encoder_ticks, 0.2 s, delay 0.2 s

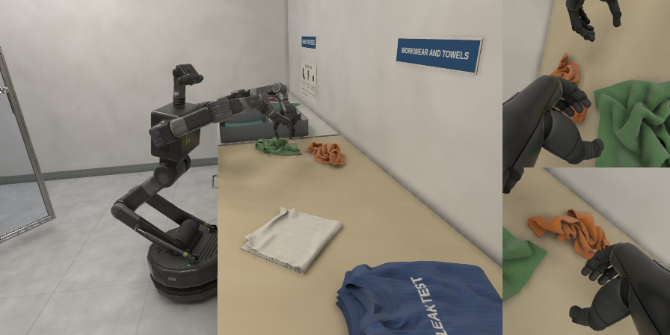R joints 122 6 -102 78 78 -65 64, 602 84 937, 3 0 -100, 97 25 3, 48, tips 15 16 124, 21 78 126, 4 78 125, -13 79 122, -28 80 109. L joints 113 58 -89 80 116 -69 -35, 585 294 944, 2 -4 -100, -56 83 -4, 50, tips 15 -14 124, 21 -79 125, 4 -79 125, -12 -80 122, -28 -82 109. Torso joints 165. Base. Camera 869 -1604 1458, -24 90 -37, 97 24 -6
3441,2111,883,2937,2940,1310,2781,48,15,16,124,21,78,126,4,78,125,-13,79,122,-28,80,109,3330,2705,1038,2958,3370,1261,1650,50,15,-14,124,21,-79,125,4,-79,125,-12,-80,122,-28,-82,109,165,0,0,2048

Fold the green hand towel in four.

3342,1973,936,2738,2864,1308,2731,48,15,16,124,21,78,126,4,78,125,-13,78,122,-28,80,109,3265,2625,1071,2731,3460,1136,1336,50,15,-14,124,21,-80,125,4,-79,125,-12,-79,122,-28,-81,109,165,0,0,2048
